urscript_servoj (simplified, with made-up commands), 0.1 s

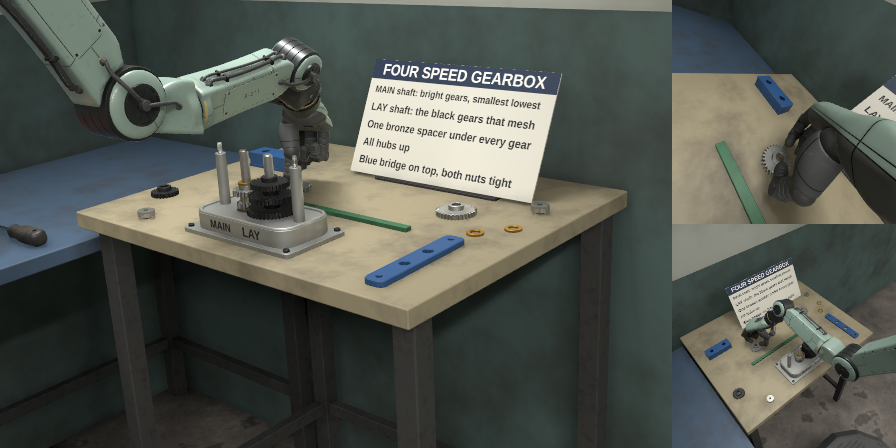R joints -2 25 70 24 -67 -31, 713 121 26, -6 10 -99, 86 52 0, 17, tips 22 31 129, 23 81 130, 8 53 89, -13 48 79. Torso joints 690. Base. Camera -426 -1104 494, 67 67 -32, 69 -72 -6
servoj([-0.0318, 0.4448, 1.2283, 0.4219, -1.1651, -0.5401])
rq_move(217)
set_thumb([0.022, 0.031, 0.129])
set_index([0.023, 0.081, 0.130])
set_middle([0.008, 0.053, 0.089])
set_ring([-0.013, 0.048, 0.079])
set_torso([0.690])
set_base([0.000, 0.000, 0.0000])

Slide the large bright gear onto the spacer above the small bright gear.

servoj([-0.0408, 0.4476, 1.1767, 0.4272, -1.1150, -0.5537])
set_ring([-0.013, 0.049, 0.079])
